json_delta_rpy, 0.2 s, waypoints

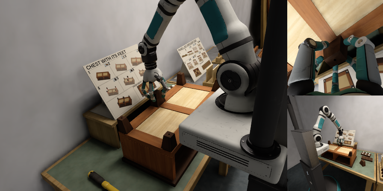R 492 -81 958, -11 -1 -99, 99 8 -11, 62, tips 0 -40 147, 47 -15 146, 22 31 146, -22 32 146, -43 -13 147. Base. Camera -135 651 1457, 62 -63 -46, -75 -66 -11

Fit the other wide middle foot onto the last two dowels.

{"arm": {"position": {"x": 0.1, "y": 0.4, "z": 9.2}, "grip": 0.40, "thumb": {"thumb_x": 0.0, "thumb_y": 0.1, "thumb_z": 0.1}, "index": {"index_x": -3.0, "index_y": 1.0, "index_z": 0.0}, "middle": {"middle_x": 1.1, "middle_y": 1.0, "middle_z": 0.9}, "ring": {"ring_x": -1.0, "ring_y": 0.6, "ring_z": -0.3}, "little": {"little_x": 3.0, "little_y": 0.0, "little_z": 0.0}}}
